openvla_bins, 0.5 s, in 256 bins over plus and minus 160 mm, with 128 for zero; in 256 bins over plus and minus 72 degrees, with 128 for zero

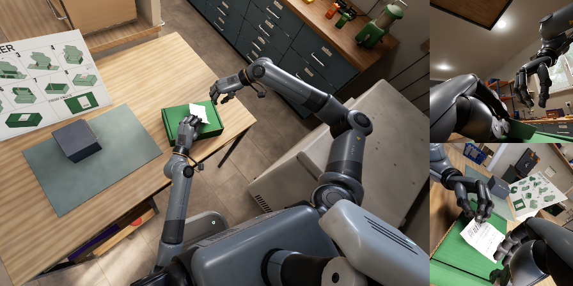R 20 -178 870, -30 41 86, -94 0 -33, 14, tips 17 32 124, 25 62 124, 6 62 125, -14 63 121. L -67 -86 846, 38 -54 75, 8 83 56, 0, tips 16 -42 123, 24 -55 124, 6 -55 124, -13 -53 120. Base. Camera 1645, 20 -40 -89

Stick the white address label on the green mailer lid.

128 128 128 128 128 128 38 128 128 128 128 128 128 128 128 128 128 128 128 131 130 129 135 121 118 0 128 128 128 128 128 128 128 128 128 128 128 128 128 128 128
